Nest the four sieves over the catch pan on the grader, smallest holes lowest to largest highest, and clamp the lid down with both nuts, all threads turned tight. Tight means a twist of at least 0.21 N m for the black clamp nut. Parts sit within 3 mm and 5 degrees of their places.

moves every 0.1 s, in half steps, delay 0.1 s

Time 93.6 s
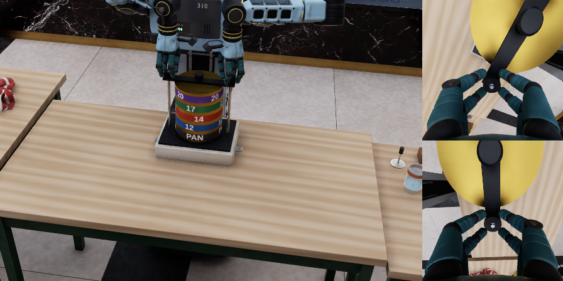C536 R475719644500600500491500400019t518482631i519517631m481518631r481482631e407648676 L524719636500600500459499591019t518518631i519482631m481482631r481518631e598669654

R499500502500362500500 L499498502498364499500
R497500503500362500500e489534482 L499500502498364499500
R498500501500362500500 L499500504500362500500
R499500502500362500500e491532483 L499500504500362500500e498482506
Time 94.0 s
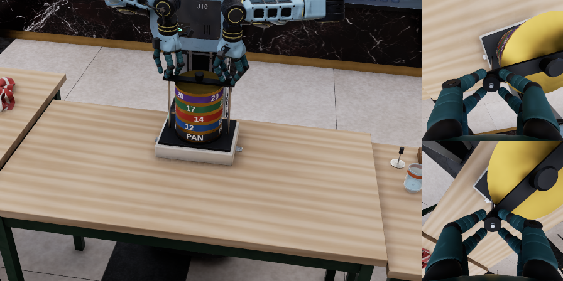C536 R475719644500600500566500424019t518482631i519517631m481518631r481482631e405654673 L524719636500600500406500535019t518518631i519482631m481482631r481518631e598666655

R499500502500362500500 L499498502500362500500
R499500502500362500500e494530486 L499498502498364499500
R499500504500362500500 L499498502498364499500
R499500502500362500500 L499500504500364500500e496482507
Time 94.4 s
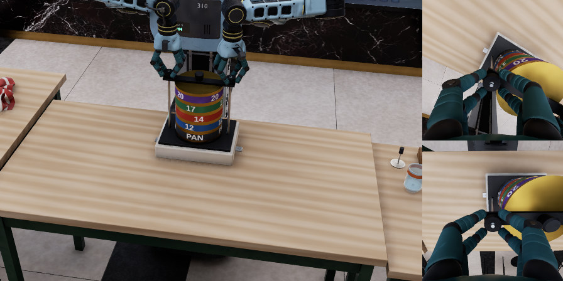C536 R475719644500600500600500495019t518482631i519517631m481518631r481482631e403659670 L524719636500600500410500457019t518518631i519482631m481482631r481518631e597664657

R499498502500362500500 L499498502500364500500
R499500502500362500500e499524489 L499498502500362500500
R499500504500362500500 L499498502500362500500
R499500504498362499500 L499498502500362500500e493480508
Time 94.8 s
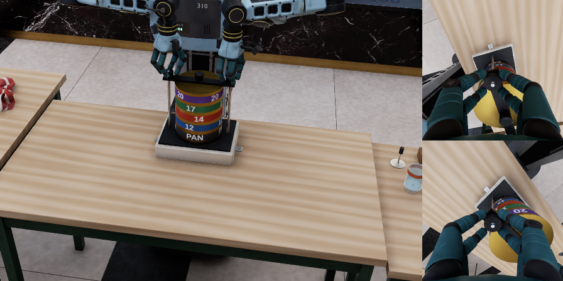C536 R475719644500600501573499568019t518482631i519517631m481518631r481482631e402664668 L524719636500600500467500406019t518518631i519482631m481482631r481518631e597661658

R499498504498362499500 L499500504500364500500
R499500502498362499500e498524491 L499500502500364500500
R499500502500362500500 L499500502498364499500
R499500502500368500500 L499498502500362500500e491476510
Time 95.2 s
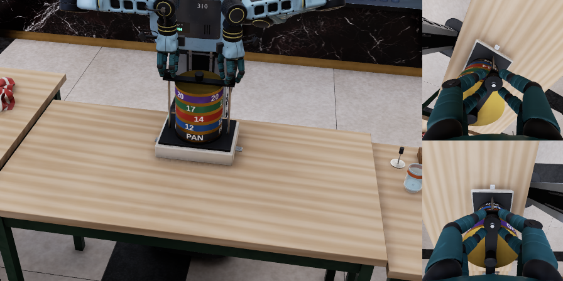C536 R475719644500600500501500600019t518482631i519517631m481518631r481482631e402669666 L524719636499600500545500411019t518518631i519482631m481482631r481518631e596658660

R499500502500392500500 L499498502500362500500
R499500502498422499500 L499498502500368500500
R499500504498456499500 L499500502500392500500
L499500502500422500500
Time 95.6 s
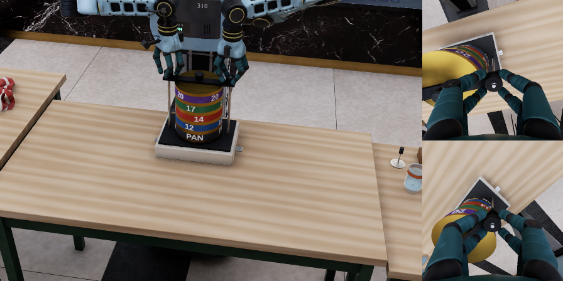C536 R475719644500600501440500580019t518482631i519517631m481518631r481482631e402672665 L524719636500600500595500469019t518518631i519482631m481482631r481518631e595654661

R499498504500494500500 L499498502500456500500
R499498502 L499498502
hold
hold
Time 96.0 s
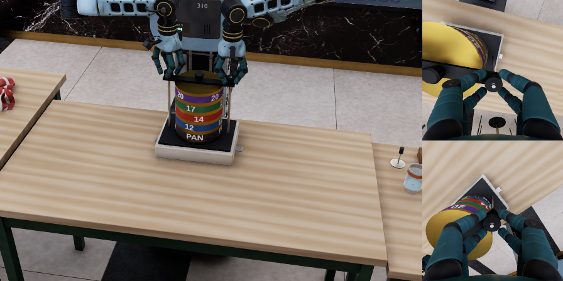C536 R475719644500600500433500574019t518482631i519517631m481518631r481482631e402673665 L524719636500600500600500503019t518518631i519482631m481482631r481518631e595653662

hold
R499500502500502500500t500505500i500494500m500495500r500505500 L499500502500502500500t500495500i500505500m500505500r500494500
R499500502500508500500 L499500502500508500500
R499500502500524500500t500505500i500494500m500495500r500505500 L499498502500524500500t500495500i500505500m500505500r500494500e498498499
R499500504500546500500t500505500i500494500m500495500r500505500e499490504 L499498504500546500500t500495500i500505500m500505500r500494500
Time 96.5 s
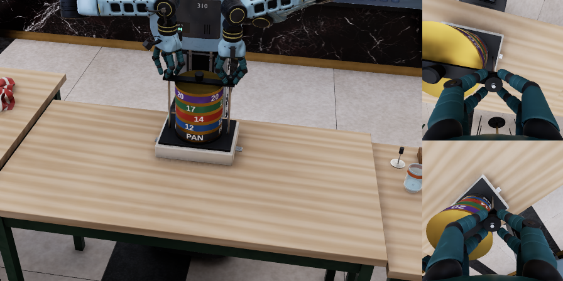C536 R475719644500600501434500575012t518486631i519513631m481515631r481485631e402673665 L524719636500600500600500503012t518514631i519485631m481485631r481514631e595653662

R499498504500580500500t500505500i500494500m500495500r500505500 L499498504500580500500t500499500i500505500m500505500r500494500
R499498504500610500500t501500500i500494499m500495500r500505500e500476508 L499500504500610500500t500501500i500505500m500505500r500493499
R499498504500630500500t500499500i500494499m500500499r500505500 L499500502500630500500i500505500m500505500r500498499
R499500502500638500500m500500499r500506499 L498500501500638500500i500501500m500506500
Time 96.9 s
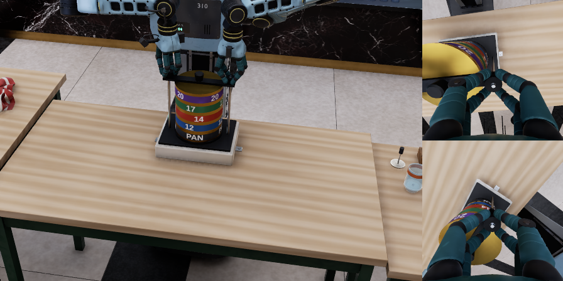C536 R475719644500600500467500594005t519489632i519509632m481511632r481489632e402670666 L524719636500600500593500465005t519512631i519490631m481490631r481511633e595654661

R499500502500640500500t500502499i500497499m500497499r500503499e503474509 L499500502500640500500t500497499i500504498m500504498r500493497e503520488
R498500501500640500500t500506497i500493496m500491497r500508496 L498500501500640500500t500493498i500509496m500508496r500487495
R498500501500640500500t500509497i500489495m500487496r500511495 L499500502500640500500t500492497i500511495m500509495r500486494
R498500501500640500500i500489495r500512495e505470512 L498498501500640500500
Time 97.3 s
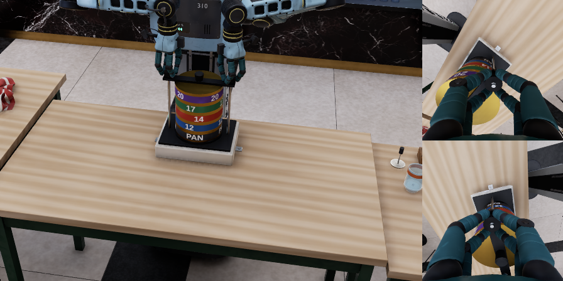C536 R475719644500600500545500589003t519489631i519508632m481510631r481490632e402666667 L524719636500600500539501408004t519511631i519491631m481493631r481510632e596658659

R498498501500640500500t500505498i500489495m500490496r500511495 L498498501500640500500
R497498503500640500500 L497498503500640500500e502514492
R497498503500640500500 L497498503500640500500
R497498503500640500500e504470514 L497498503500640500500
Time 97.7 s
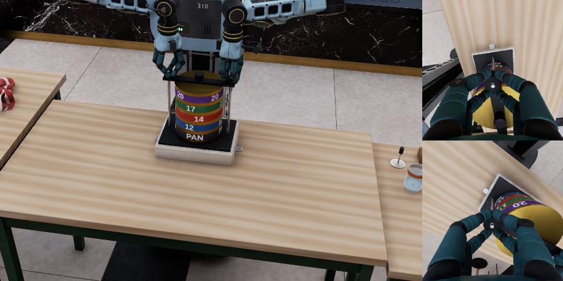C536 R475719644500600500596500529000t519492630i519507631m481508631r481491631e403661669 L524719636500600501460501408002t519509630i519491631m481493631r481508631e597662658

R497498503501640498500 L497498503500640500500
R497498503501640498500e508466517 L495498503499640502500e502514492
R497498503500642500500 L495498503499642502500
R496498505500642500500 L495498503499642502500
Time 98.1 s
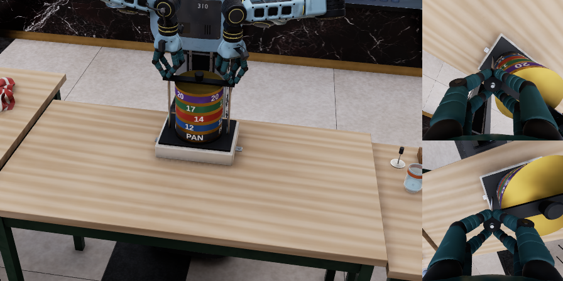C536 R475719644500600500591500459000t519492630i519507631m481508631r481491631e404656671 L524719636500600500410500456002t519509630i519491631m481493631r481508631e597664656

R496498505500640500500e513466519 L497498503500640500500
R496498505500640500500 L495498503500640500500e500512494
R496498505500640500500 L495498503500640500500
R498498506500640500500e518462522 L495498503500640500500
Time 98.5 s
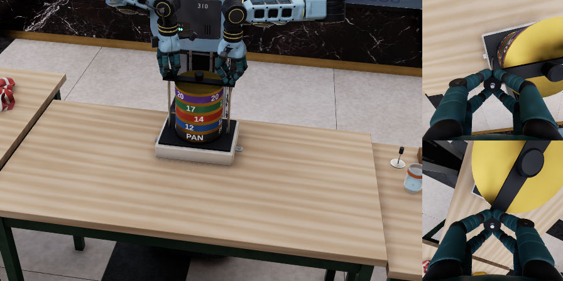C536 R475719644500600500532500405000t519492630i519507631m481508631r481491631e406650674 L524719636500600500407500536001t519509630i519491631m481493631r481508631e598667655

R498498506500640500500 L495498503500640500500
R498498506500640500500e526460524 L495496503500642500500e500512494
R499498504498640499500 L495496503500642500500
R499498504498640499500 L495498503502642501500
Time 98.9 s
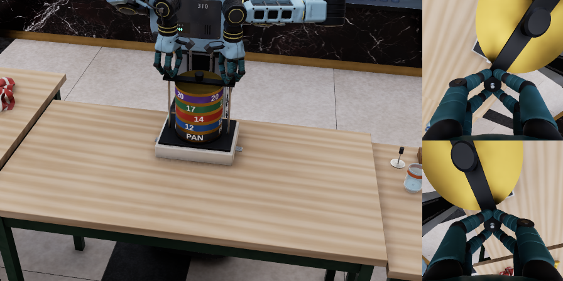C536 R475719644500600501445500417000t519492629i519507631m481508631r481492631e409644678 L524719636500600500472500596001t519508630i519491631m481493631r481508631e598669654

R499498504498640499500e533460529 L494498505502640501500e498510493
R499498504500640500500 L494498505500640500500
R499498504500640500500e542460533 L494496505500640500500
R499498504500636500500 L494496505500636500500
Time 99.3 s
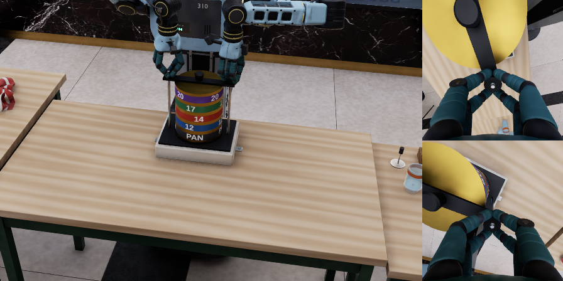C536 R475719644500600500401500483000t519492629i519507631m481508631r481492631e414637683 L524719636500600500551500586001t519508630i519492631m481493631r481508631e598671654

R499498504500612500500e555460539 L494496505500610500500
R499498504500580500500e564458544 L496498505500580500500
R499496504498544499500 L496496505500546500500
R499496504498520499500
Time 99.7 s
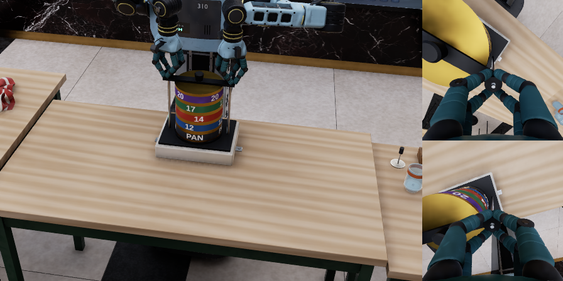C536 R475719644500600501411500545000t519492629i519507631m481508631r481492631e423631689 L524719636500600500592500540001t519509630i519492631m481494630r481509631e598674653

Rt499503499r500509496
Ri500491496m500493497r500508497
Rt499502499i500492496m500494497r500507497
hold
R499498504500498500500t499501500i500494497m500495498r500506497 L496496505500498500500t499497499i500508496m500506497r500490496
R499498504500496500500t499497501i500500499m500501500r500500499 L496496505500496500500t499502500i500501498m500499499r500497498
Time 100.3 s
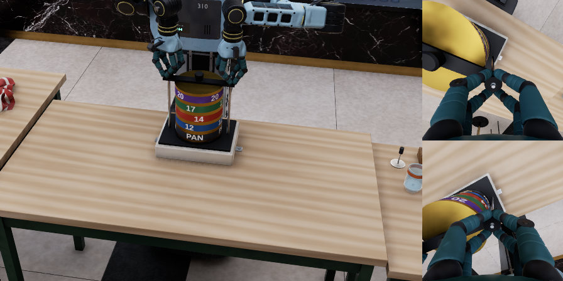C536 R475719644500600500418500557000t519492630i519507631m481508631r481491631e426629692 L524719636500600500596500526001t519509630i519492631m481494630r481509631e598674653

R499498504500486500500t499492501i500508500m500507500r500494500e486510485 L496496505500484500500t499506501i500493500m500492501r500505500
R499498504500468500500t500491501i500510500m500509500r500492500e466522473 L498498506500466500500t500507501i500491501m500490501r500508500
R499498504500438500500t500492501i500510500m500509500r500492500 L498498506500436500500t500507501i500491501m500490501r500508500e499488504
R497498503500404500500i500507499r500495500 L499500504500402500500m500494500r500507499
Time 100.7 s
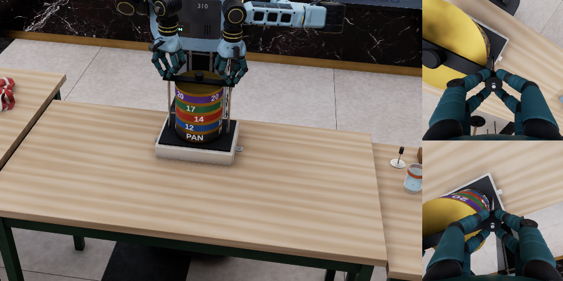C536 R475719644500600500415500553008t519487631i519511631m481511631r481488631e424630690 L524719636499600500595500531007t519513631i519489631m481490631r481512631e598673653

R498500501500378500500t500499500i500502500m500502500r500498500 L498498501500378500500t500501500i500498500
R498500499500366500500 L498500501500364500500r500501500
R500500500501362498500i500499500r500501500 L499498502500362500500r500499501e498484506
R499500502501360498500 L499498502500360500500m500501500
